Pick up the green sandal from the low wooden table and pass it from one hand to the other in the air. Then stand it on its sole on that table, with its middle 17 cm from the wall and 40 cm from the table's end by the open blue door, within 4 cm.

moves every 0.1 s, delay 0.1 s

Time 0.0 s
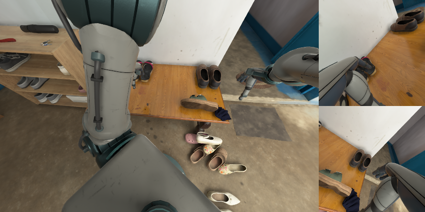C558 R592593332500600500533500594093t515490622i521603619m504605623r487605619l472601598e551512236 L467613363500600499468499405093t515510622i521397619m504395623r487394619l472398598e487507287

hold
Lt500502500i500498499m500499500
Lt500509498i500490495m500494497r500497499l500499500
Lt498518493i500482489m500485491r500491495l499494496
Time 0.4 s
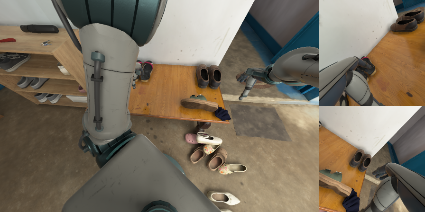C558 R592593332500600500533500594093t515490622i521603619m504605623r487605619l472601598e551512236 L467613363500600499468499405093t515511622i521395618m504394623r487394619l472398598e487507287

Lt500522487i500479484m500479486r500480487l499489492
Lt502518485i500485487m500481485r500481486l498484485
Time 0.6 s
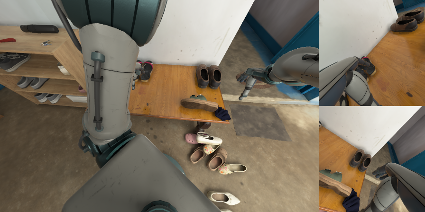C558 R592593332500600500533500594093t515490622i521603619m504605623r487605619l472601598e551512236 L467613363500600499468499405093t514524618i521382612m504384617r487388616l471395596e487507287

Lt500508491i500493492m500491491r500486488l498485485
Lt500503495i500496495m500494494r500495494
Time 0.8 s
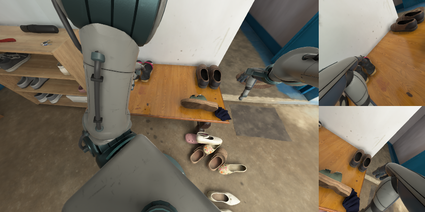C558 R592593332500600500533500594093t515490622i521603619m504605623r487605619l472601598e551512236 L467613363500600499468499405093t516536608i521373603m504371607r487374606l470384587e487507287

Lm500497497r500495495l499496495
Rt500501500i500499500m500499500r500499500l500499500 Ll499497496
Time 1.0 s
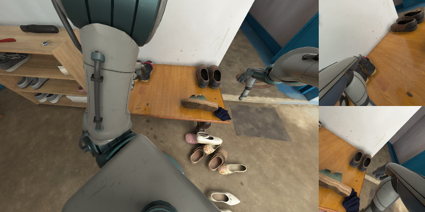C558 R592593332500600500533500594093t515490622i521603619m504605623r487605619l472601598e551512236 L467613363500600499468499405093t515537606i521371600m504369604r487371602l469378580e487507287

R500503501500499501500t500512500i500489503m500488500r500488500l500492504
R500508502501499502500i500490503
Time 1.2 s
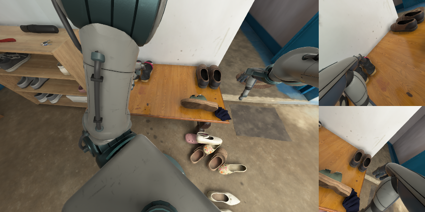C558 R592593332500600500533500594093t515491622i521602619m504604623r487604620l472600599e551512236 L467613363500600499468499405093t515537605i521370599m504368603r487368600l468377578e487507287

R500518505501497504500t500511500m500489500r500490499
R499528507502495506500t500511500i500492502m500489500r500490500l501495502
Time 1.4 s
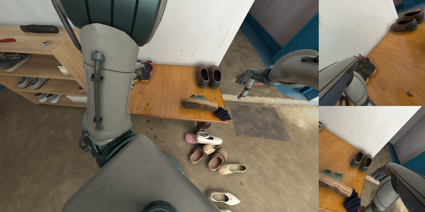C558 R592595332498600501532499595078t515501622i521594622m504594623r488594620l472594602e553512236 L467613363500600499468499405093t515537605i521370599m504368603r487367600l468376577e487507287

R499537510503493508500t500504500i500495501m500495500r500495500l501494502
R499544513504492509500t500502500i500495501m500495500r500495500l500494502
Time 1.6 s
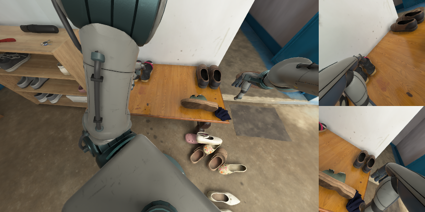C558 R592602334493600502528500596067t515507622i521590623m504588623r488589620l472592603e559515237 L467613363500600499468499405093t515537605i521370599m504368603r487367600l468376577e487507287

R499548514504491511500i500496500
R499549514504491511500t500502500l500502500
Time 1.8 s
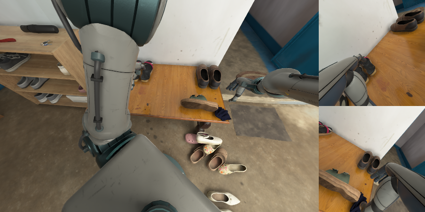C558 R591612337486599504521499598065t515507622i521587623m504586623r488587620l472588604e569521239 L467613363500600499468499405093t515537605i521370599m504368603r487367600l468376577e487507287

R500546512504492510500t500503500l500502500
R500538511504493509500t500503500i500499500m500499500l500499501
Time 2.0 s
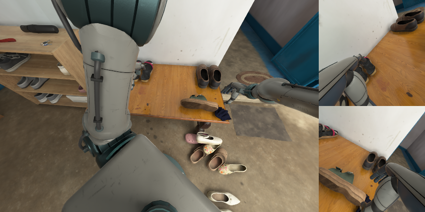C558 R590623340477597505515498599062t515508622i521585623m504585623r488586619l472589604e580530241 L467613363500600499468499405093t515537605i521370599m504368603r487367600l468376577e487507287

R499529509503495507500t500508499i500496500m500497499
R500519506502497504500t500501500i500501500m500500499
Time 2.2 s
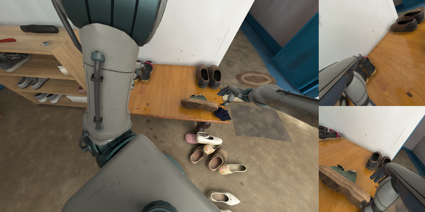C558 R590631342471595506510497599059t515510622i521584623m504585623r488586619l472588605e587540242 L467613363500600499468499405093t515537605i521370599m504368603r487367600l468376577e487507287

R500510503502498502500t500498500i500501500m500501500
Ri500502500
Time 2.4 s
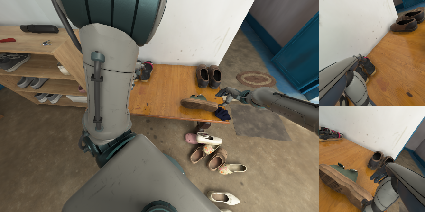C558 R590634343468595506508496600056t515513622i521584623m504584622r488586619l472587605e589546243 L467613363500600499468499405093t515537605i521370599m504368603r487367600l468376577e487507287

hold
hold
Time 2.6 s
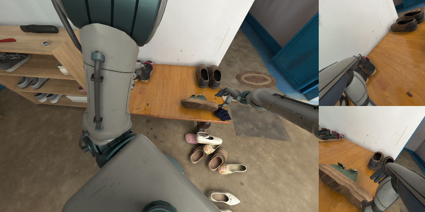C558 R590635343468594507508495600060t515510622i521585623m504585623r488586619l472587605e590548243 L467613363500600499468499405093t515537605i521370599m504368603r487367600l468376577e487507287

R499505500
R498511500
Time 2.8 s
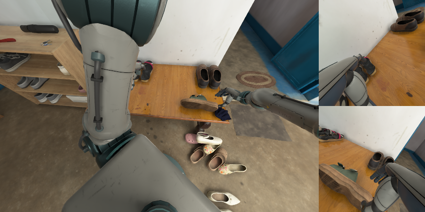C558 R590635343468595507508495600060t515510622i521585623m504585623r488586619l472587605e590547243 L467613363500600499468499405093t515537605i521370599m504368603r487367600l468376577e487507287

R496519501499500500500
R494526502
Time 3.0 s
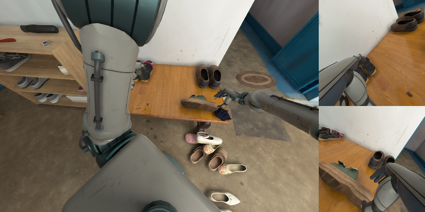C558 R590638343468594507508495600060t515510622i521585623m504585623r488586619l472587605e591549244 L467613363500600499468499405093t515537605i521370599m504368603r487367600l468376577e487507287

R492530502
R491530502
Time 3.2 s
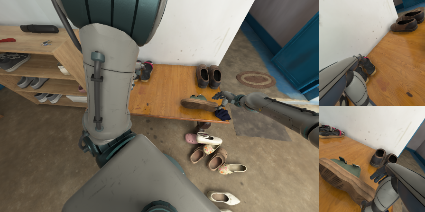C558 R588644344468595506508496600060t515510622i521585623m504585623r488586619l472587605e591552245 L467613363500600499468499405093t515537605i521370599m504368603r487367600l468376577e487507287

R492525502
R493521501
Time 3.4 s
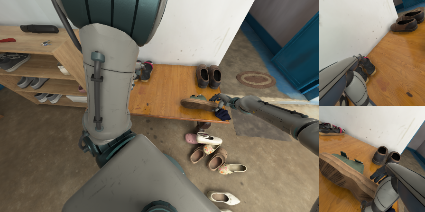C558 R586650344468595506508496600060t515510622i521585623m504585623r488586619l472587605e591557247 L467613363500600499468499405093t515537605i521370599m504368603r487367600l468376577e487507287

R496514501
R497509501
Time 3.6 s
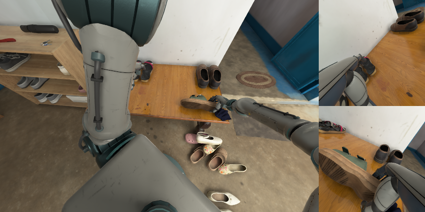C558 R585654344468595506508496600060t515510622i521585623m504585623r488586619l472587605e591560248 L467613363500600499468499405093t515537605i521370599m504368603r487367600l468376577e487507287

hold
hold
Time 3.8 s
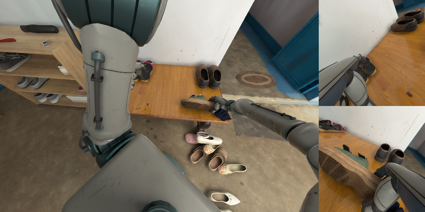C558 R585656345468595506508496600060t515510622i521585623m504585623r488586619l472587605e591562248 L467613363500600499468499405093t515537605i521370599m504368603r487367600l468376577e487507287

hold
hold
Rt500512500i500488500m500488500r500488500l501489502
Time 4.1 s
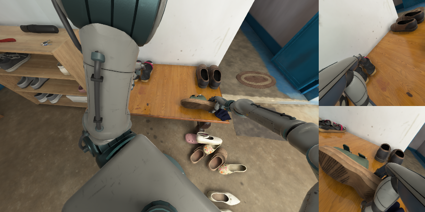C558 R585656345468595506508496600060t515510622i521585623m504585623r488586619l472587605e591562248 L467613363500600499468499405093t515537605i521370599m504368603r487367600l468376577e487507287

hold
Ri500489500m500488500r500488500l500491502
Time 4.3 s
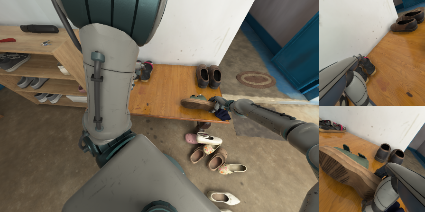C558 R585656345468595506508496600047t515516622i521578623m504578623r488579620l472581606e591562248 L467613363500600499468499405093t515537605i521370599m504368603r487367600l468376577e487507287

Rt500504500i500487500m500488500r500488500l500489501
Rt500491500i500488499m500488500r500488500l500490501
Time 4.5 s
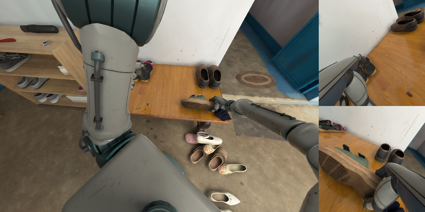C558 R585656345468595506508496600036t515521622i521572623m504571623r488572620l472576607e591562248 L467613363500600499468499405093t515537605i521370599m504368603r487367600l468376577e487507287

Rt500496499i500497499m500500499r500495500
Rt501514496i499497499m500502499
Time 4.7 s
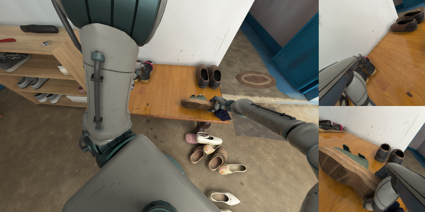C558 R585656345468595506508496600033t515516622i521565623m504564623r488564620l472568608e591562248 L467613363500600499468499405093t515537605i521370599m504368603r487367600l468376577e487507287

Rt503530491i499488496m500495497r500500499l500498500
Rt503533489i499481495m500490497r500498500l500497500
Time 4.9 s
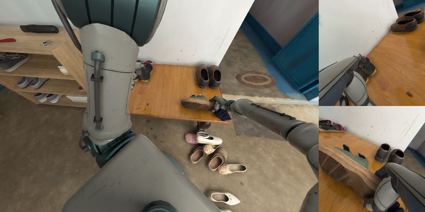C558 R585656345468595506508496600031t515521621i521567623m504567622r487565620l472567608e591562248 L467613363500600499468499405093t515537605i521370599m504368603r487367600l468376577e487507287

Rt503529490i500478493r501493498
Rt503531489i499475493m501488497l500496500
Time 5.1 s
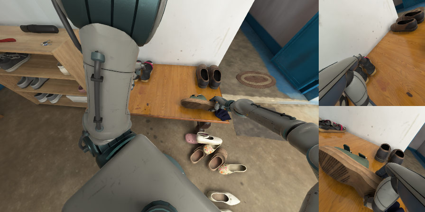C558 R585656345468595506508496600028t515522621i521566623m504566622r487565620l472565608e591562248 L467613363500600499468499405093t515537605i521370599m504368603r487367600l468376577e487507287

Rt503532488i499476493r500493498l500496500
Rt503534487m501490497r500495498
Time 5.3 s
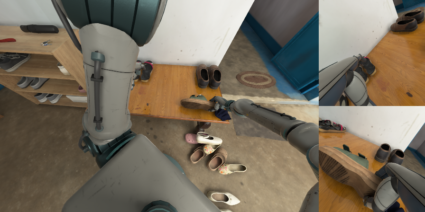C558 R585656345468595506508496600028t515521622i520564623m504564622r488563619l472562608e591562248 L467613363500600499468499405093t515537605i521370599m504368603r487367600l468376577e487507287

hold
hold
R500495499501500499500 L504500501498499499500t500492507i500512511m500512511r500512510l503509511
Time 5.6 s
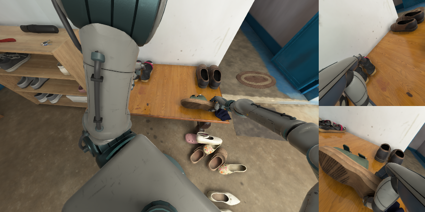C558 R585656345468595506508496600028t515521622i521564623m505563623r487562619l472561608e591562248 L467613363500600499468499405093t515537605i521370599m504368603r487367600l468376577e487507287

R500488499502500499500 L510500502496498498500t500489510
R499478500505500499500t503535486r500497499 L519499504494496496500t500491508i500502502m500502501r500506505l501504505
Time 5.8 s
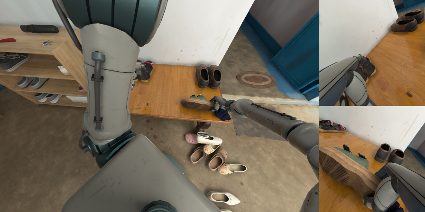C558 R585655344468595507508495600028t515521622i521564623m505563623r488562619l472561608e591561248 L468613363501600498468498405093t515535607i521372602m504371606r487370602l469378580e488507287

R497472501508499499500 L526498506491494494500t500487507i500505502m500504501r500503503l501502503
R494468502511499499500 L533498508488493493500t500498501i500503502m500503502
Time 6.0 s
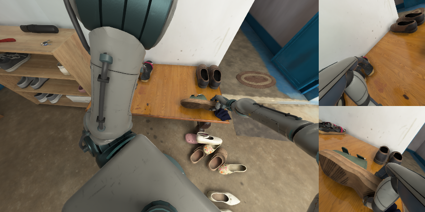C558 R584651344469595510508492599028t515520622i521564623m505563623r488562618l472561608e592558246 L471613364504600494471495404093t515528614i521379608m504377612r487378609l471384586e491508287

R490470503513499498500 L538499509486492492500t500496502i500504502m500503501
R486476505515498498500 L540500508486491491500t501489504i500506503m500503501r500501500
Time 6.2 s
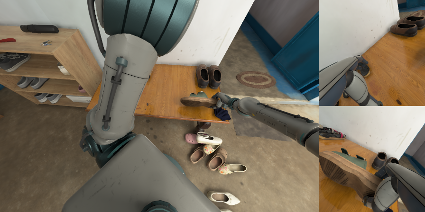C558 R583644345471594517507484599028t515521622i521564623m505563623r487562619l472561608e595556242 L479612365509598485476488404093t515522616i521381609m504379612r487379610l471384587e496511288

R483482507517498498500r501498500 L539500508486491491500t501481508i500509504m500505502e510509509
R482486508518498498500 L540499508486491491500t501486505i500507503e501505512
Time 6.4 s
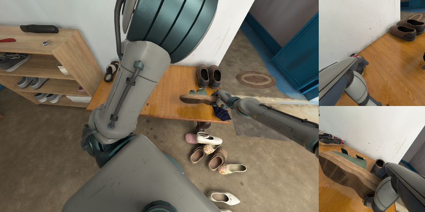C558 R580639347472592527505473596028t515521622i521564623m505563623r487562619l472561608e599557237 L487612367517595475481478404093t515519618i521384610m504380612r487380610l471385588e501514290

R482487509518498498500 L539499508486491491500t499514493i500495498m500498500e503507513
R482487509519499498500 L539499508486491491500t499518492
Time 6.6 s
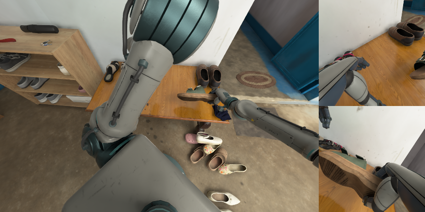C558 R576636349474589538503461592028t515521622i521564623m505563623r488563619l472561608e603565232 L496612368524591466486469406093t516507623i521390613m504384614r487380610l471385588e501516292

R482487508519499498500 L539500508485491491500
R482487508519499498500 L539500508485491491500m500499500
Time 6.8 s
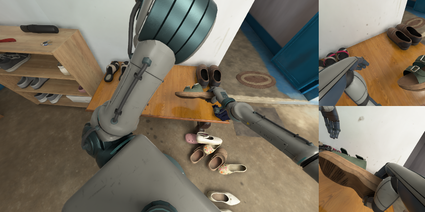C558 R572633351476583550501449586028t515520622i521564623m505563623r488563619l472561608e605576229 L505611369532585459490460409093t515520617i521384610m504381614r487380610l471385588e503518295

R482487509518498498500 L538501508486492491500
R485489508517499498500 L535501507488492491500
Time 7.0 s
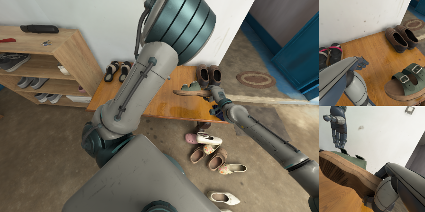C558 R568630353477577560498438578028t515520622i521564623m505563623r488563619l472561608e604588226 L514611371540578452493450414093t515525615i521382610m504380613r487380610l471385588e505521299

R488491506514499499500 L529501506490493493500
R492494504510500500500 L520501504492495495500
